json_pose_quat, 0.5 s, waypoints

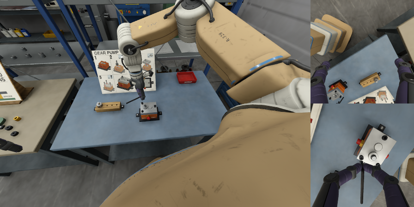R 444 -205 155, -3 -3 -100, -100 8 3, 0, tips 0 -8 145, 0 8 146. L 398 235 331, 1 0 -100, 87 50 1, 126, tips 0 75 146, 0 -74 147. Base. Head -35 52. Camera 79 -43 600, 50 -35 -79, -58 -82 0
{"right": {"position": [0.444, -0.205, 0.155], "rotation": [0.020, 0.678, -0.735, 0.000], "gripper": 0.000, "thumb": [0.000, -0.008, 0.145], "index": [0.000, 0.008, 0.146]}, "left": {"position": [0.398, 0.235, 0.331], "rotation": [0.002, 0.502, 0.865, 0.002], "gripper": 0.126, "thumb": [0.000, 0.075, 0.146], "index": [0.000, -0.074, 0.147]}, "base": [0.000, 0.000, 0.000], "head": [-0.617, 0.911]}

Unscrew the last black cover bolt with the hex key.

{"right": {"position": [0.421, -0.191, 0.152], "rotation": [0.016, 0.551, -0.834, -0.016], "thumb": [0.000, 0.017, 0.129], "index": [0.000, -0.029, 0.120]}, "left": {"position": [0.398, 0.236, 0.331]}}
